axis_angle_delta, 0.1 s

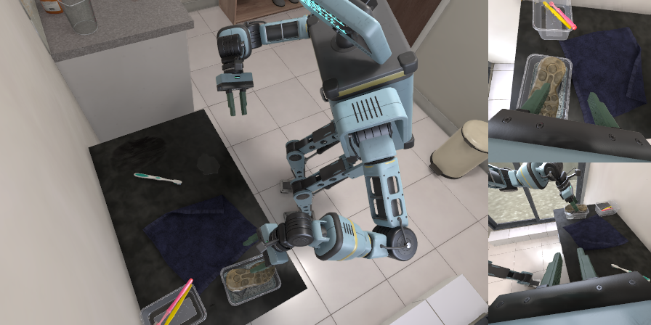R 444 115 1026, -13 79 -60, 93 30 21, 30. L 414 540 855, 54 11 -83, 20 -98 0, 73. Camera 518 773 1796, -9 -51 -85, -100 5 7

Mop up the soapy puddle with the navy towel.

right position: -0.3 3.4 -4.0; rotation: -0.19 0.45 -0.87 5.2
left position: -0.7 -3.5 -0.2; rotation: 0.14 -0.51 -0.85 3.0
